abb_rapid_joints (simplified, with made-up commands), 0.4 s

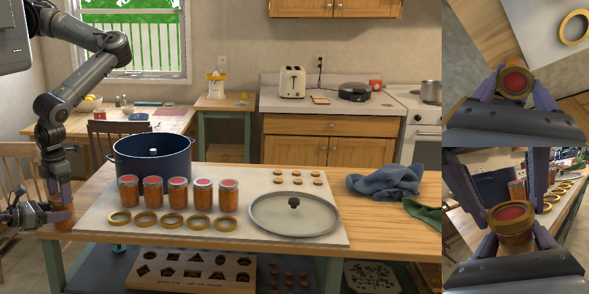R joints 1 41 -87 90 37 20 -153, 248 -48 56, 61 76 -20, 78 -63 0, 68. L joints 77 -8 -124 101 -60 -18 79, 246 -51 105, 0 0 -100, 88 -48 0, 73. Torso joints 709. Base. Camera 985 -994 665, -22 91 -34, 97 23 0
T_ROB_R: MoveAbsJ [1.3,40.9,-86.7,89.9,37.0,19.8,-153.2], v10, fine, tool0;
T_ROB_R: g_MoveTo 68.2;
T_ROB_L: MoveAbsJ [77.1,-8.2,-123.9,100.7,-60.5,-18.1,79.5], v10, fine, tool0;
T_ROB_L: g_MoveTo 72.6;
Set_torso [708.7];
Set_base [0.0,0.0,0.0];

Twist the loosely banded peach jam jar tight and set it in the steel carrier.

T_ROB_R: MoveAbsJ [6.4,43.3,-89.1,90.0,30.4,22.6,-153.0], v60, fine, tool0;
T_ROB_R: g_MoveTo 58.4;
T_ROB_L: MoveAbsJ [76.8,-8.4,-124.0,100.4,-60.6,-18.3,29.0], v10, fine, tool0;
T_ROB_L: g_MoveTo 62.8;
Set_base [0.0,0.1,0.0];
